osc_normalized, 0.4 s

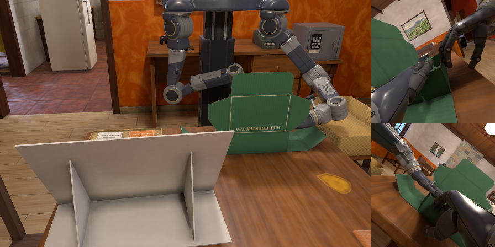R 365 86 810, 50 10 -86, 84 16 51, 46, tips 15 17 125, 21 77 125, 5 79 126, -13 78 122, -28 80 109. L 458 115 773, -15 -54 -83, -18 84 -51, 30, tips 56 -103 75, 27 -144 97, 4 -153 102, -17 -145 98, -42 -122 86. Base. Camera 1436 -325 1304, -90 10 -43, 11 99 0

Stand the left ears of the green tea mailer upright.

[0.005, 0.003, 0.001, 0.000, 0.000, 0.000, 0.05, 0.000, 0.000, 0.000, 0.000, 0.000, 0.000, -0.007, -0.012, -0.003, 0.000, 0.000, 0.000, 0.000, 0.000, 0.000, 0.044, -0.008, -0.051, 0.017, -0.240, -0.005, 0.40, -0.011, -0.006, 0.001, 0.000, 0.000, 0.000, 0.000, 0.000, 0.000, 0.000, 0.000, 0.000, 0.005, -0.006, -0.001, 0.000, 0.000, 0.000]
